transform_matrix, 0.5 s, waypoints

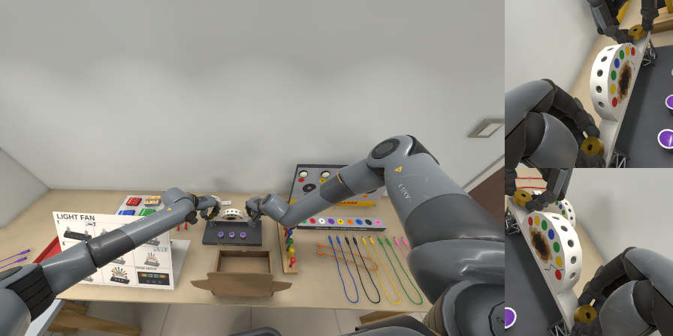R 543 -89 113, 0 0 -100, 94 35 0, 17, tips 18 30 123, 25 64 124, 6 63 124, -13 41 58. L 580 97 113, -1 1 -100, -61 79 2, 17, tips 17 -30 123, 25 -64 124, 6 -62 124, -13 -41 58. Base. Camera 132 -14 781, 73 -13 -67, -17 -99 0
right matrix: -0.349 0.937 -0.005 0.543 0.937 0.349 0.001 -0.089 0.002 -0.004 -1.000 0.113; gripper: 0.017; thumb: 0.018 0.030 0.123; index: 0.025 0.064 0.124; middle: 0.006 0.063 0.124; ring: -0.013 0.041 0.058
left matrix: -0.791 -0.611 -0.012 0.580 -0.612 0.791 0.010 0.097 0.003 0.015 -1.000 0.113; gripper: 0.017; thumb: 0.017 -0.030 0.123; index: 0.025 -0.064 0.124; middle: 0.006 -0.062 0.124; ring: -0.013 -0.041 0.058
base: 0.000 0.000 0.000

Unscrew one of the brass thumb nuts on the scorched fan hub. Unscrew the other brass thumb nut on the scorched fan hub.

right matrix: -0.981 0.192 -0.013 0.544 0.192 0.981 0.000 -0.090 0.013 -0.002 -1.000 0.112; gripper: 0.003; thumb: 0.019 0.048 0.117; index: 0.024 0.056 0.122; middle: 0.006 0.057 0.121; ring: -0.013 0.042 0.057
left matrix: 0.116 -0.993 -0.015 0.581 -0.993 -0.116 0.004 0.095 -0.006 0.014 -1.000 0.114; gripper: 0.002; thumb: 0.019 -0.048 0.117; index: 0.024 -0.055 0.122; middle: 0.006 -0.054 0.121; ring: -0.013 -0.042 0.057
